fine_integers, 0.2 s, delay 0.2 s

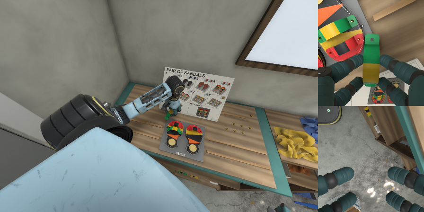R 342 -313 961, 18 0 -98, 98 -1 18, 38, tips 19 -27 111, 19 27 111, -19 27 111, -19 -26 111. L 434 283 980, 0 1 -100, -6 100 1, 19, tips 18 18 131, 19 -17 131, -19 -18 131, -19 17 131. Base. Head 46 53. Camera 104 52 1564, 42 43 -80, 71 -70 0
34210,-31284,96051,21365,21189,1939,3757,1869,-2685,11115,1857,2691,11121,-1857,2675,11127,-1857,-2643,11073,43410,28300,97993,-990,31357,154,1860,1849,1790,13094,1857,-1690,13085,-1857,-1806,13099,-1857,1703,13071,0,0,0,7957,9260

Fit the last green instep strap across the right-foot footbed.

34211,-31297,96046,21369,21193,1952,3756,1868,-2627,11102,1857,2770,11173,-1857,2666,11110,-1857,-2644,11078,43960,22855,98046,4062,31102,66,412,1849,1571,13039,1857,-1237,12918,-1857,-1506,13003,-1857,1303,12939,-2,29,-2,7954,9259
